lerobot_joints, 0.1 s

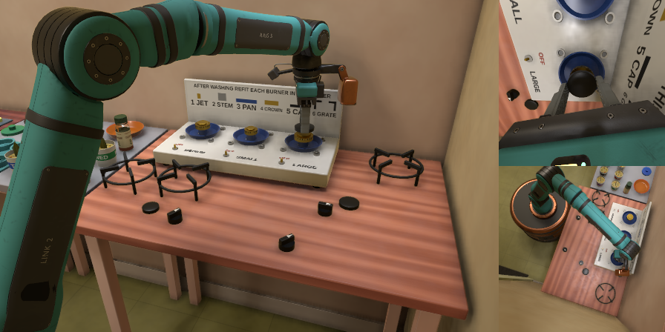R joints 4 23 78 0 79 50, 886 -58 114, 0 0 -100, 81 58 0, 52. Camera 45 -569 522, 67 56 -48, 63 -77 -2
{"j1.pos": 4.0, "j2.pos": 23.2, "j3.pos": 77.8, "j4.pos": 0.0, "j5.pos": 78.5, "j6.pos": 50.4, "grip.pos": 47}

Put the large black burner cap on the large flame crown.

{"j1.pos": 4.0, "j2.pos": 23.2, "j3.pos": 78.0, "j4.pos": 0.0, "j5.pos": 78.3, "j6.pos": 50.4, "grip.pos": 38}
